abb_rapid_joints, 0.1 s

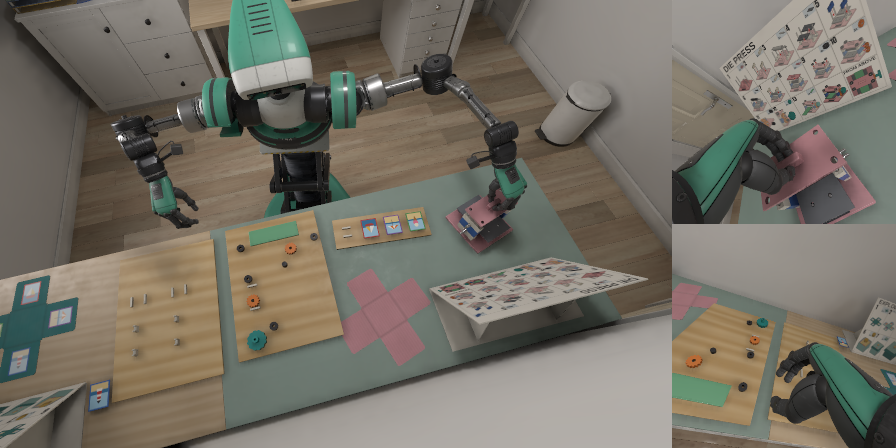R joints 78 79 -33 122 91 -83 48, 467 -251 211, 0 31 -95, 100 0 0, 28, tips 15 25 125, 24 68 125, 6 68 125, -10 40 66, -21 39 59. L joints 55 107 -34 87 91 -65 18, 449 644 160, 0 1 -100, -87 -49 0, 8, tips 15 -35 124, 24 -58 125, 7 -58 125, -10 -43 56, -22 -42 51. Torso joints 174. Base. Camera 909 179 1021, -43 -2 -90, 3 100 -4
T_ROB_R: MoveAbsJ [78.4,78.7,-32.6,122.1,90.7,-82.9,48.4], vmax, fine, tool0;
T_ROB_R: g_MoveTo 28.1;
T_ROB_R: Set_thumb [14.8,25.0,124.6];
T_ROB_R: Set_index [24.0,68.4,125.4];
T_ROB_R: Set_middle [5.9,67.7,125.4];
T_ROB_R: Set_ring [-9.6,40.1,65.9];
T_ROB_R: Set_little [-21.5,39.4,59.2];
T_ROB_L: MoveAbsJ [54.9,106.9,-34.2,86.8,90.6,-64.6,18.3], vmax, fine, tool0;
T_ROB_L: g_MoveTo 8.4;
T_ROB_L: Set_thumb [15.4,-34.6,123.9];
T_ROB_L: Set_index [23.9,-58.1,125.1];
T_ROB_L: Set_middle [6.7,-57.8,124.8];
T_ROB_L: Set_ring [-9.9,-43.1,56.0];
T_ROB_L: Set_little [-21.9,-42.2,50.9];
Set_torso [174.0];
Set_base [0.0,0.0,0.0];

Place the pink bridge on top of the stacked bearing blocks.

T_ROB_R: MoveAbsJ [78.4,78.8,-32.6,122.2,90.8,-82.8,48.3], vmax, fine, tool0;
T_ROB_R: g_MoveTo 28.4;
T_ROB_R: Set_thumb [14.9,25.0,124.6];
T_ROB_R: Set_ring [-9.6,40.0,65.9];
T_ROB_R: Set_little [-21.3,39.5,59.2];
T_ROB_L: MoveAbsJ [55.0,107.7,-35.5,87.5,90.2,-63.3,18.9], vmax, fine, tool0;
T_ROB_L: g_MoveTo 0.0;
T_ROB_L: Set_thumb [17.4,-58.4,114.3];
T_ROB_L: Set_index [21.0,-46.5,120.6];
T_ROB_L: Set_middle [5.5,-45.0,118.0];
T_ROB_L: Set_ring [-10.0,-43.3,55.9];
T_ROB_L: Set_little [-21.6,-42.1,50.9];
Set_base [0.0,0.1,0.0];
